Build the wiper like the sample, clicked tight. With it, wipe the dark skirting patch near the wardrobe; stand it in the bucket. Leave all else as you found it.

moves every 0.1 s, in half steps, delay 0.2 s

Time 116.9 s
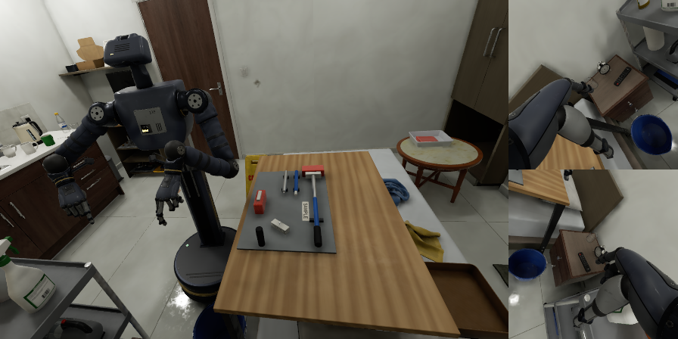C531 R321634419500600500565500424072t515488623i516605624m506543574r490540566l479539560e248607489 L406635415500600500529500596096t515512623i523394624m506394625r490460566l479461559e450638486

R503498501 B501500562
L503500501 B501500567
R502500499 B501500572
B501500576
B501500580
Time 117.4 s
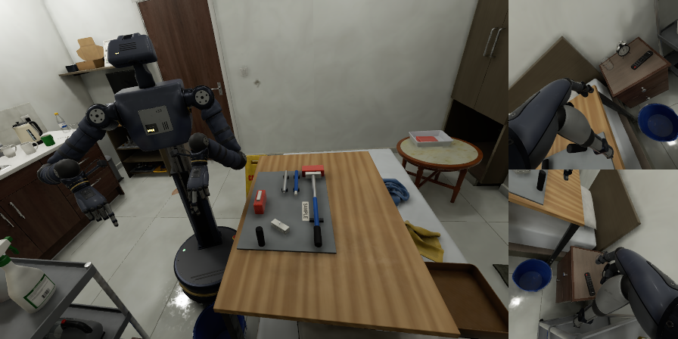C531 R349633410500600500581500441072t515488623i516605624m506543574r490540566l479539560e262607461 L433635426500600500506500600096t515512623i523394624m506394625r490460566l479461559e458638506

B501500582
R501500502 B501500584
B501500584
B502500583
B502500582
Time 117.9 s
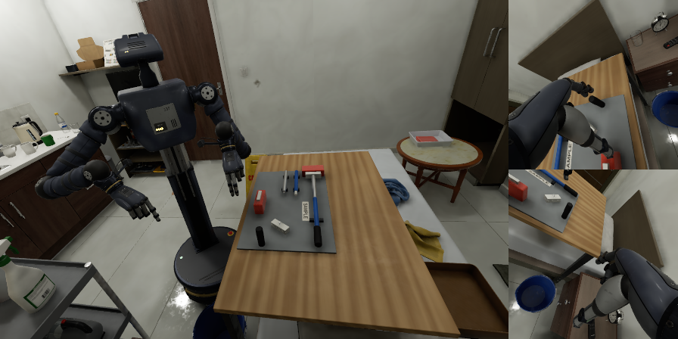C531 R387633409500600500595500469072t515488623i516605624m506543574r490540566l479539560e288607431 L462635450500600500475500597096t515512623i523394624m506394625r490460566l479461559e462638534

B501500580
B501500577
B501500573
B501500568
B501500562
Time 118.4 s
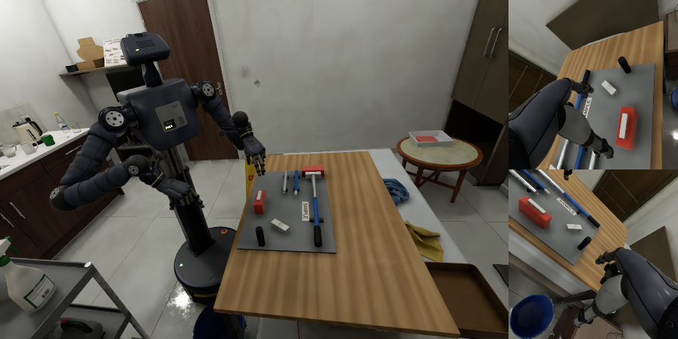C531 R422633419500600500600500497072t515488623i516605624m506543574r490540566l479539560e321607411 L482635479500600500448500586096t515512623i523394624m506394625r490460566l479461559e458638559

B501500555
B501500549
R497500499 B501499542
L499500498 B501499534
B500499525
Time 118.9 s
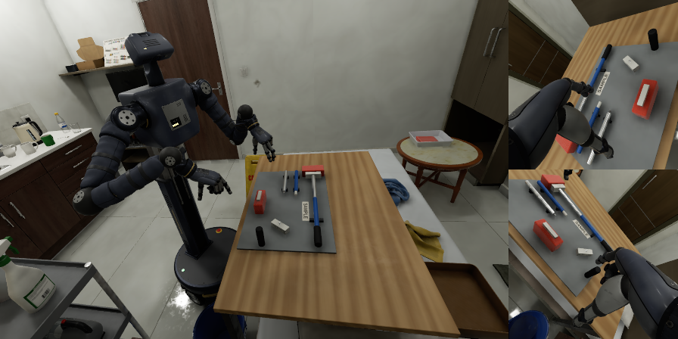C531 R443633431500600500598500517072t515488623i516605624m506543574r490540566l479539560e346607403 L490635502500600500432500574096t515512623i523394624m506394625r490460566l479461559e451638576

B500499516
R497500499 L497498499 B500499508
B506500509
L499500498 B517500521
B527500534
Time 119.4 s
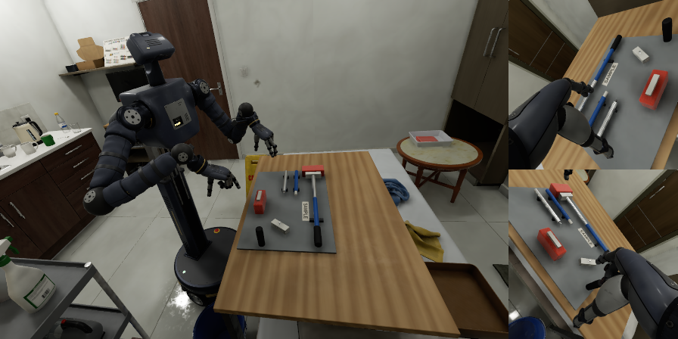C531 R449633435500600500597500523072t515488623i516605624m506543574r490540566l479539560e354607401 L492635509500600500428500569096t515512623i523394624m506394625r490460566l479461559e449638580

R512504498 L512506498 B528500538
B519500528
hold
R484492504
hold
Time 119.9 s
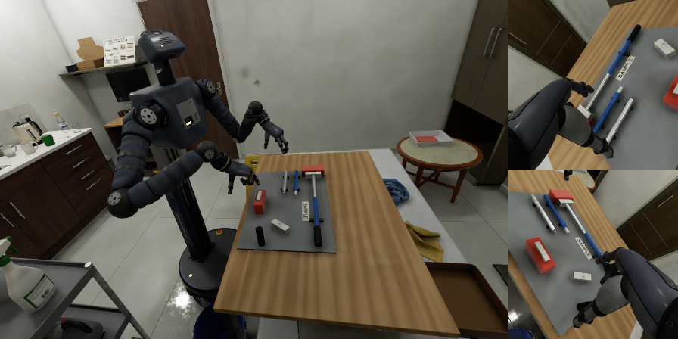C531 R470634438499600500595501532072t515488623i516605624m506543574r490540566l479539560e376607396 L506636515499600500422499562096t515512623i523394624m506394625r490460566l479461559e453638583

hold
hold
hold
hold
hold
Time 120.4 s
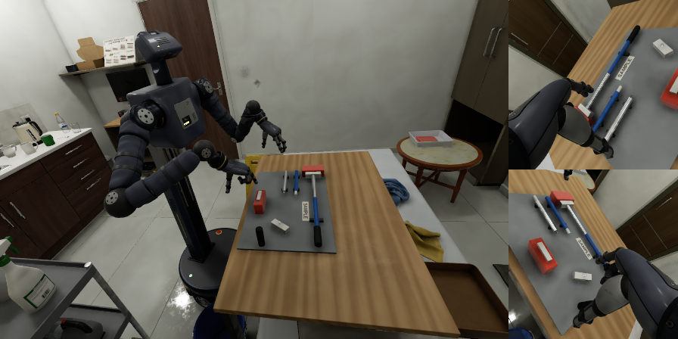C531 R468634437500600500595500532072t515488623i516605624m506543574r490540566l479539560e375607396 L503635515500600500422500563096t515512623i523394624m506394625r490460566l479461559e453638582

hold
hold
hold
hold
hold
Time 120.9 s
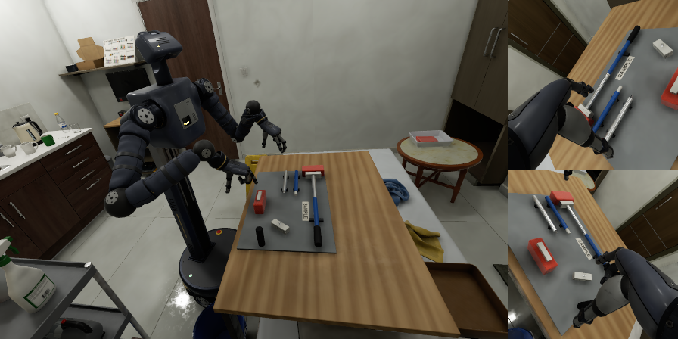C531 R467633437500600500595500532072t515488623i516605624m506543574r490540566l479539560e375607396 L503635515500600500422500563096t515512623i523394624m506394625r490460566l479461559e453638582

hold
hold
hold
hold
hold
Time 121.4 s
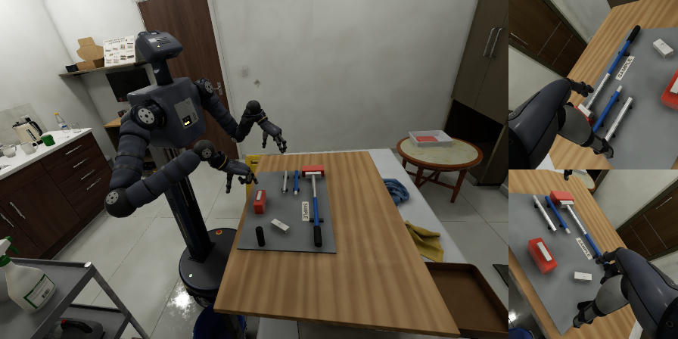C531 R467633438500600500595500532072t515488623i516605624m506543574r490540566l479539560e375607396 L503635515500600500422500563096t515512623i523394624m506394625r490460566l479461559e453638582

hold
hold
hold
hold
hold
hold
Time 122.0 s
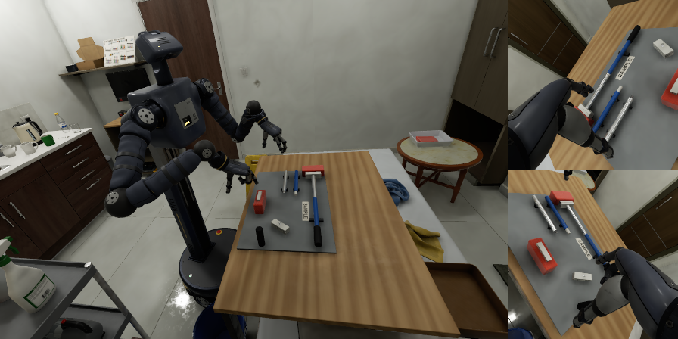C531 R467633437500600500595500532072t515488623i516605624m506543574r490540566l479539560e375607396 L503635515500600500422500563096t515512623i523394624m506394625r490460566l479461559e453638582

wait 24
R520514497500492500500t500503501i499493502
R541532495500484500500t500511502i499482502
R562546494500476500500t500511501
R576554491500472500500t500512500i500489500
R580558492500470500500t500509500i500497500
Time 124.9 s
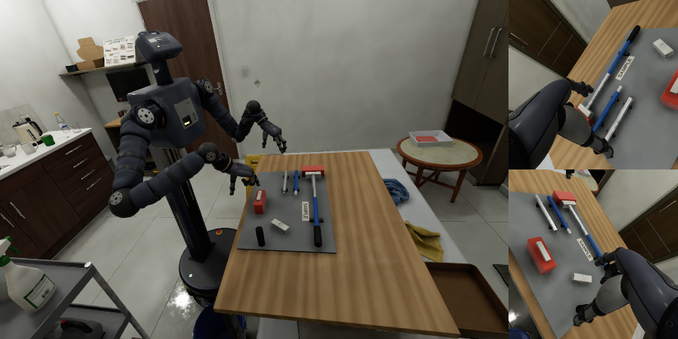C531 R472638437500600500592500539058t515495625i515592626m506543574r490540566l479539560e381610398 L503635515500600500422500563096t515512623i523394624m506394625r490460566l479461559e453638582

R578560492499470498500t500511500i500496500
R574562492499470498500t500504500i500496500
R567568492499472498500t500503500
R549580495499480498500t500503500i500498500
R528588496500490500500
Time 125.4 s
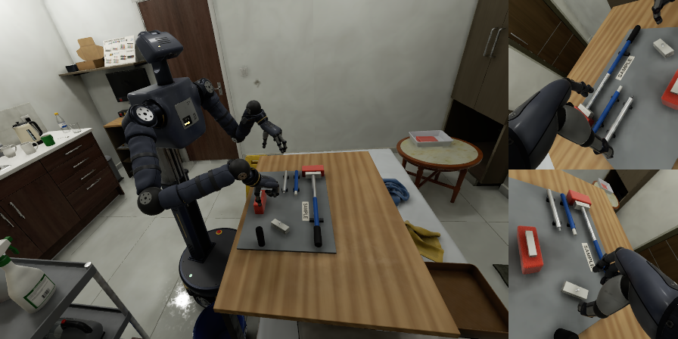C531 R493654435500600500578500563040t515509625i515583626m506543574r490540566l479539560e401615407 L503635515500600500422500563096t515512623i523394624m506394625r490460566l479461559e453638582

R511576496500496500500t500503500i500499500
R502554499t500504500i501493500m500500499r500500499l500500499
R498528501t500501500i500499500m500501500l499500500
R498510501m500500501l500500501
Rm500500501l500500501
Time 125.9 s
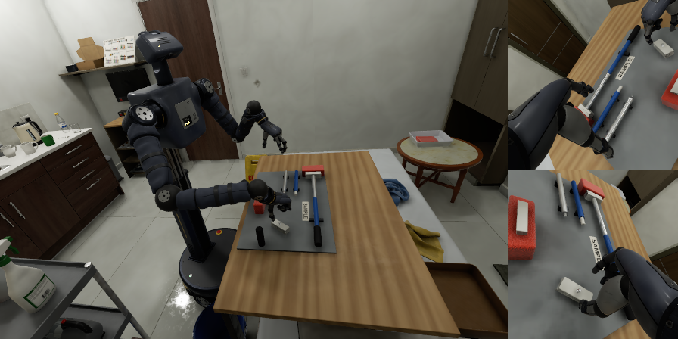C531 R499673434499600500573500569033t515513625i515578626m506543574r490540566l479539559e405619413 L503635515500600500422500563096t515512623i523394624m506394625r490460566l479461559e453638582

hold
hold
hold
R499518498t500503500i500497500m500500499l500500499
R500538496t501512499i501489499m500500497r500500499l501500498
R501550497t500505499i500495499m500500499r500500501l501500500
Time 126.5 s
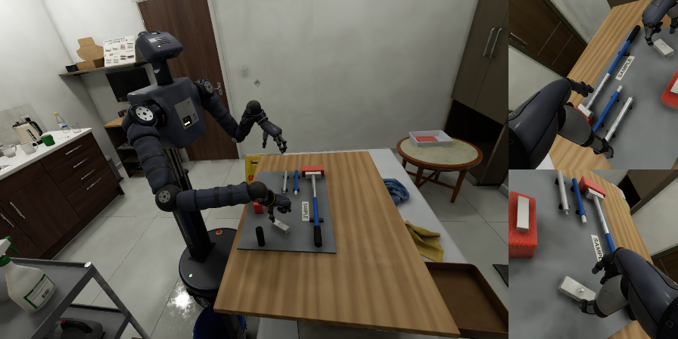C531 R499674434500600500573500569034t515513625i515580626m506544575r490540566l478539560e405620413 L503635515500600500422500563096t515512623i523394624m506394625r490460566l479461559e453638582

R502552499499500498500t500498500i500502500m500500501r500500501
R500542500l500500501
R498528501t500503500i500496500
R500514500i500495500
R500506500t500506500i500495500
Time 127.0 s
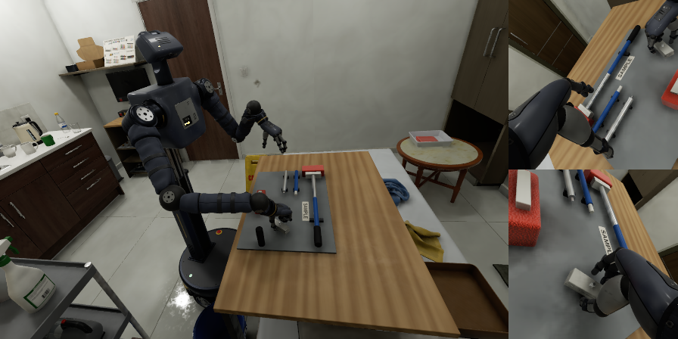C531 R499686433501600500573500569028t515517624i515576625m506544574r490540566l479539560e406623417 L503635515500600500422500563096t515512623i523394624m506394625r490460566l479461559e453638582

Rt500504500i500496500
Rt500503500i500495500
Rt500504500i500495500
Ri500495500
Rt500504500i500495500
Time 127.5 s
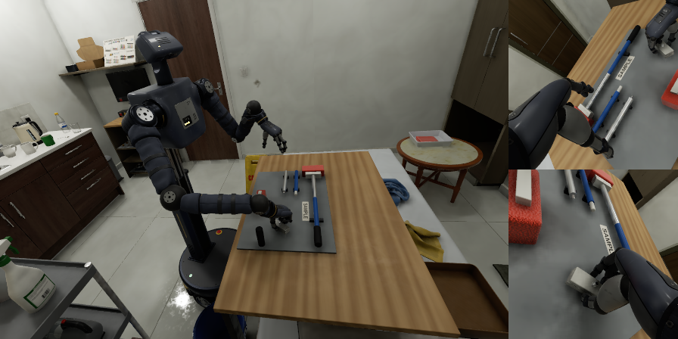C531 R499687433501600500573500569017t515524624i515568625m506544574r490540566l479539560e406623417 L503635515500600500422500563096t515512623i523394624m506394625r490460566l479461559e453638582

Rt499500500i500499500
Rt500509498i501491497m500500499r500500499l500500499
Rt501519495i502482494m500500497r500500497l500500497
Rt503526491i504476491l501500497
Rm500500497r500500497l501501497
R500500500i504476491m500500497r500500497l501501497
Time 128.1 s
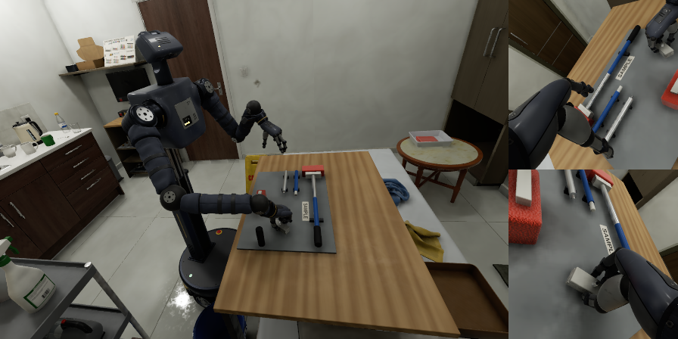C531 R499687433501600500573500569013t515527624i515565625m506544572r490540564l479539558e406623417 L503635515500600500422500563096t515512623i523394624m506394625r490460566l479461559e453638582

Rm500500497r500500497
R500496500t503524492m500500497r500500497l500500498
R500472500
R500446500t505524492i499475490m500500497r500501497l500500498
R500418500
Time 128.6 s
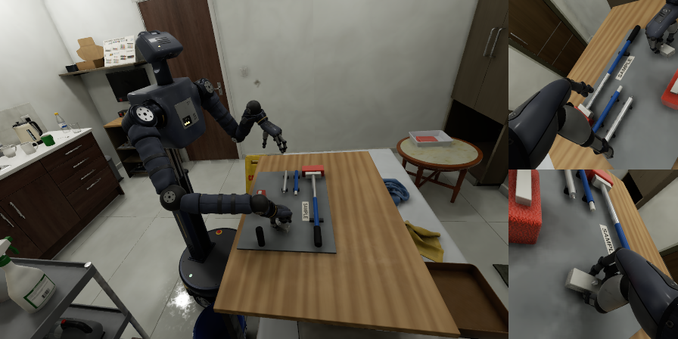C531 R499686433500600500573500569012t514528624i520565625m506544568r490540560l479540554e406623416 L503635515500600500422500563096t515512623i523394624m506394625r490460566l479461559e453638582

R499402503500502500500t506524492m500500497l500501498
R493400515501510502500i504476492m500501498r499501499
R484414532501520502500
R478442544500528500500
R474472552500534500500t501524492i502476491m500501499r500501499l500501499
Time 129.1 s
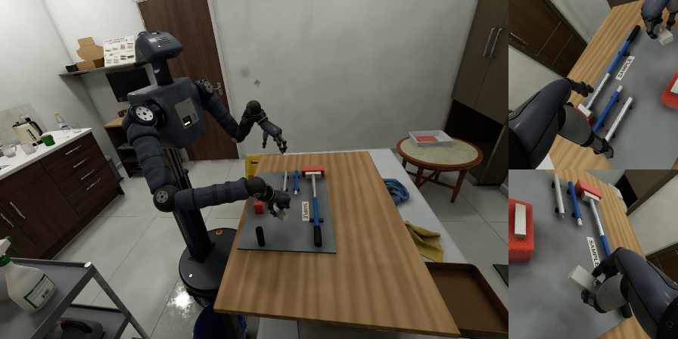C531 R498663436500600500576500565012t518527624i516565625m506544564r490541557l478541551e402618409 L503635515500600500422500563096t515512623i523394624m506394625r490460566l479461559e453638582

R472490557503538501500
R472498557503538501500
R472500557500536500500
R472500557500536500500 L501500502500502500500
R472500557501538502500 L502504510500508500500
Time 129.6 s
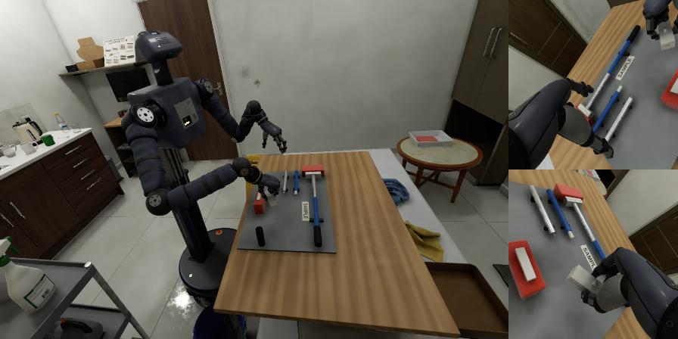C531 R491657449500600500593500537013t518527624i515565625m506545563r490542556l478542551e395623412 L503635515500600500422500563096t515512623i523394624m506394625r490460566l479461559e453638582

R472502557501538502500 L501510519500516500500
R473502559500538500500 L500516528500526500500
R473504559500538500500t500524492i504476491r500501500 L502518535500532500500
R474512557500538500500 L503518537498534501500
R476526551498534501500 L502518535498534501500
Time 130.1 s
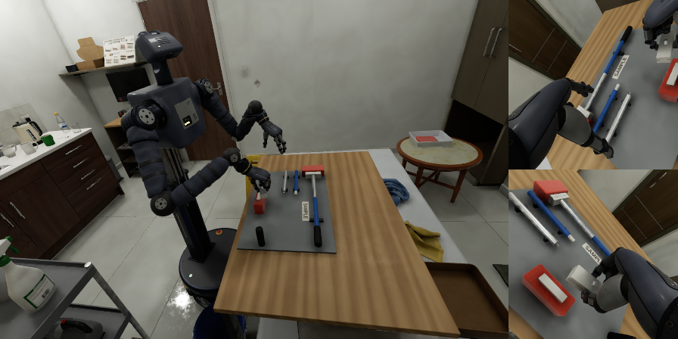C531 R483658465500600500600500503013t518527624i515565625m506545563r490542556l478542551e393633425 L503637519500600500432500573096t515512623i523394624m506394625r490460566l479461559e452637591

R484540532498522501500 L502514529500528500500
R493546511 L501510521500520500500
R497532499 L499506509500510500500
R499512498
hold
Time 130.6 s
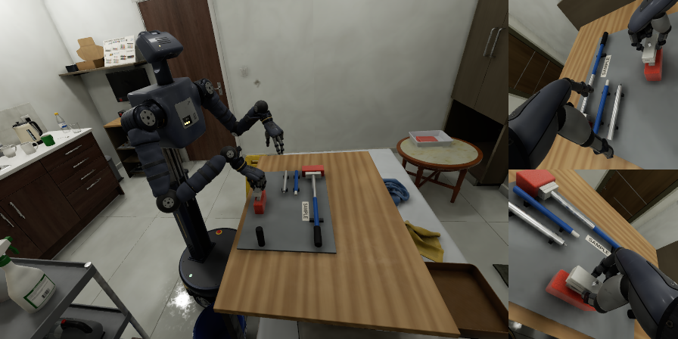C531 R479666474500600500598500483013t517527624i515565625m506545563r490543556l478542551e390639434 L504641527500600500452500588096t515512623i523394624m506394625r490460566l479461559e451634600

hold
hold
R500500500t500524492
R499500498500496500500
R497500497497490497500
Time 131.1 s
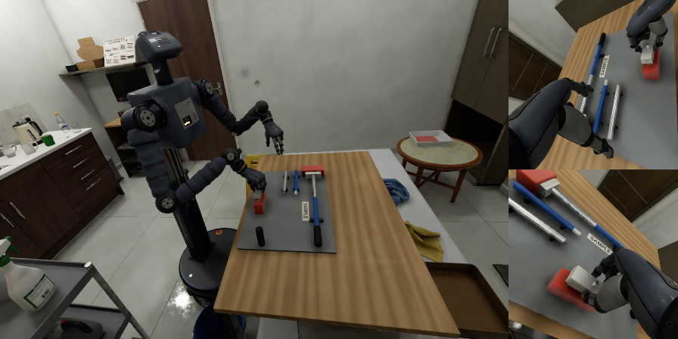C531 R479667474500600500599500483013t517527624i515565625m506545563r490543556l478542551e390639434 L504641527500600500453500588096t515512623i523394624m506394625r490460566l479461559e450635600

R497500497495490498500
R497500499497494499500
hold
hold
hold
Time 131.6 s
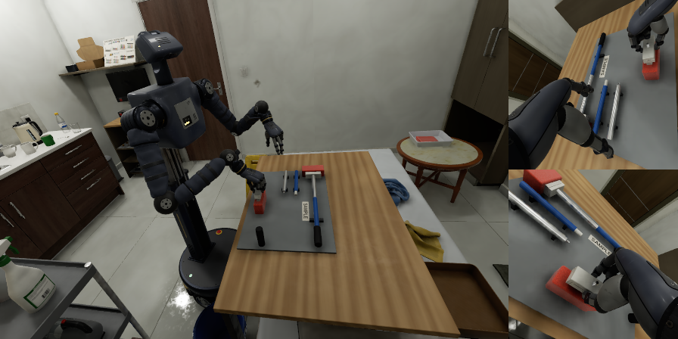C531 R479667473501600498599498489013t515527624i515565625m506545563r490543556l478542551e389638432 L504641527500600500453500588096t515512623i523394624m506394625r490460566l479461559e450635600

R500502500500506500500
R500506500499510498500
R501508502
R501508502
R500506500
R500506500
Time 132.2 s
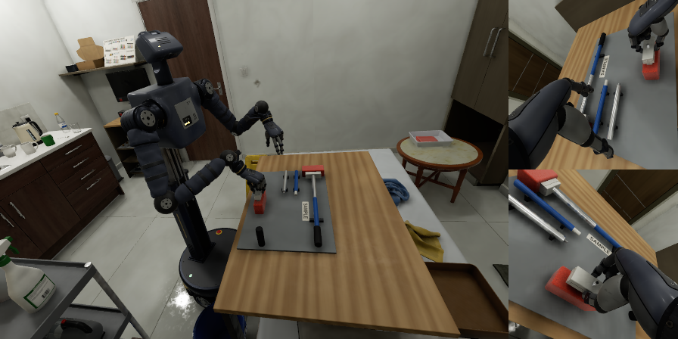C531 R479668473502600497599498485013t515527624i515565625m506545563r490543556l478542551e388639434 L504641527500600500453500588096t515512623i523394624m506394625r490460566l479461559e450635600

R501506502
R501504502
R502502499
R500502496
R497502497
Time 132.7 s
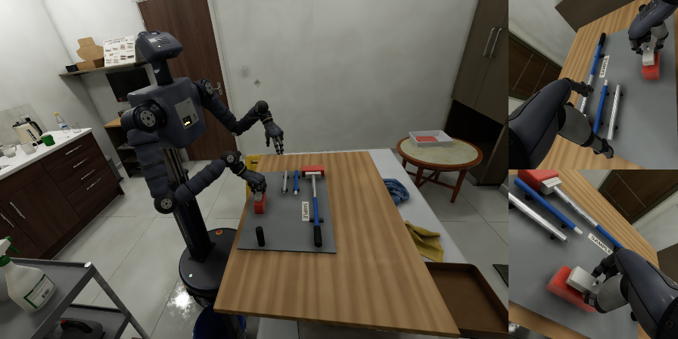C531 R479669473502600497599498485013t515527624i515565625m506545563r490543556l478542551e388639434 L504641527500600500453500588096t515512623i523394624m506394625r490460566l479461559e450635600

R496502500t501524492i505475490
R497502503
hold
R501502502
R502502499
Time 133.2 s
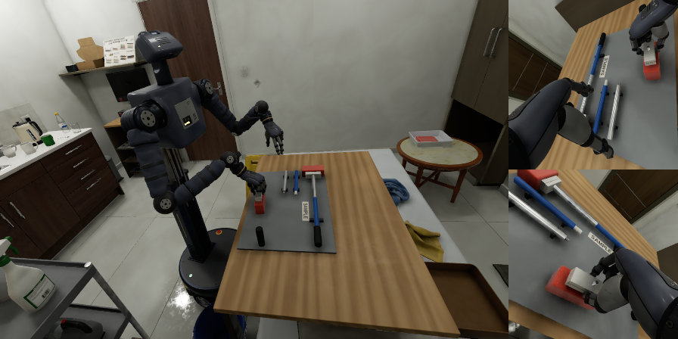C531 R479670473502600497599498485013t513528624i520565626m506545563r490543556l478542551e388639434 L504641527500600500453500588096t515512623i523394624m506394625r490460566l479461559e450635600

Rt505524492
hold
Rt507524492
hold
R500500500500502500500t508528489i500471487 L502500499t500496501i500507501m500504500
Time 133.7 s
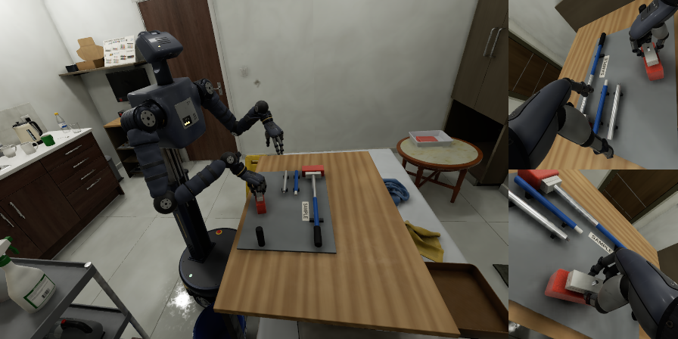C531 R479670473502600497599498485012t512528624i520565626m506545563r490543556l478542551e388639434 L504641527500600500453500588096t515512623i523394624m506394625r490460566l479461559e450635600

R500500500500512500500t508535485i501465482e505502507 L508508493500492500500t500488501i500515501m500512500
R500500500500522500500t508536484i503464482 L516520486500482500500i500514500m500512500
R500500500500526500500t507537483i506465482 L522530479500474500500t500487500i501511500m500512500
R500500500500526500500 L527536475500470500500t500488500i501512500m500512500
R500500500500528500500 L531538474500466500500t500487500i500513500m500512500
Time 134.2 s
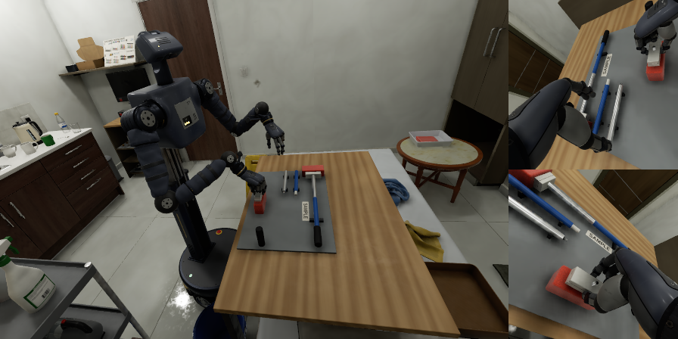C531 R479670473502600497597498474013t516528624i516565625m506545563r490543556l478542551e388641438 L506644525500600500445500584078t515501624i523410625m506406625r490460566l479461559e450636597

R500500500500526500500 L533536473500466500500t500487500i500506500m500512500
R500504500500516500500t502536484 L531536474500466500500t500496500i500505500m500505500
R500506500 L530538472499466498500t500497500m500505500
R500510500 L530538472499466498500t500502500i500501500m501500500
R500512500 L530538472502466499500t500491499i499504499m500505499r500500499
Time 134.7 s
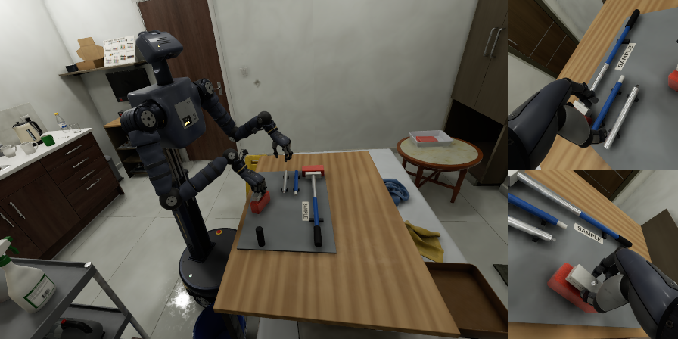C531 R479671473501600497590498456012t519528624i515565625m506545563r490543556l478542551e389642444 L514654518499600500422499563048t515485624i524423625m506421625r490460566l479461559e447640585

R500512500 L531538474502466499500t500497500i500501500m500502500r499500500e501504457
R500516500t501536484 L533538473500466500500t500489499i500505500m500506499r500500499e512500468
R500520500 L533538473500466500500t500502500i500498500m500499500r500500501e518496474
L531538474500468500500i500498500e521492475
R497520499 L528532477499474498500l500500501e518492479
